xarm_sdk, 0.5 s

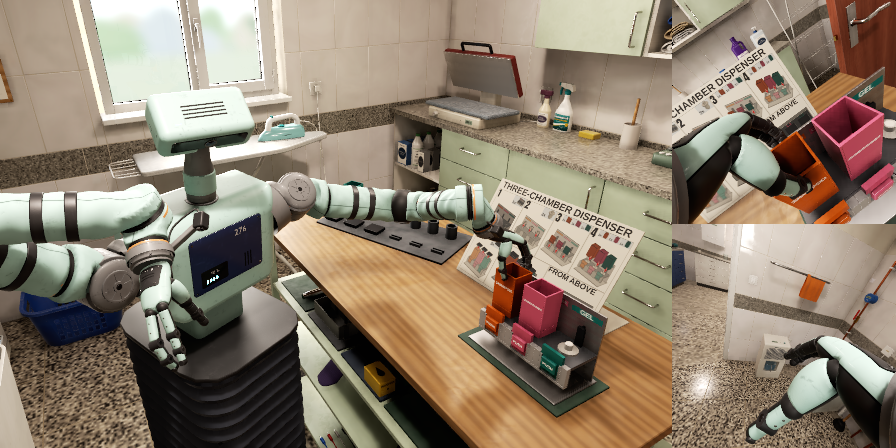R 350 -261 339, 43 20 -88, 59 -80 11, 81, tips 13 -10 103, 18 89 104, 3 90 105. L 557 425 189, 25 -11 -96, -41 -91 0, 48, tips 14 -9 105, 18 -70 105, 3 -69 106. Base. Camera 853 -536 760, -59 69 -43, 77 64 -3
right.set_servo_cartesian([349.9, -261.2, 338.8, 173.0, -27.4, 39.4])
right.set_gripper_position(850)
right.move_thumb(12.6, -10.3, 103.3)
right.move_index(17.8, 89.0, 104.3)
right.move_middle(3.4, 89.6, 105.3)
left.set_servo_cartesian([556.6, 424.6, 189.4, 179.8, -15.7, -24.4])
left.set_gripper_position(504)
left.move_thumb(14.4, -9.1, 105.2)
left.move_index(17.9, -69.7, 105.4)
left.move_middle(2.6, -69.2, 106.2)
base.move(0.0, 0.0, 0.0)

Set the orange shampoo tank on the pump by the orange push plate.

right.set_servo_cartesian([350.0, -261.1, 338.8, 173.0, -27.4, 39.4])
left.set_servo_cartesian([556.7, 424.4, 188.9, 179.8, -15.7, -24.3])
left.set_gripper_position(664)
left.move_thumb(11.9, -2.7, 104.5)
left.move_index(17.4, -77.0, 105.0)
left.move_middle(3.6, -78.3, 105.1)
base.move(0.1, -0.1, 0.0)
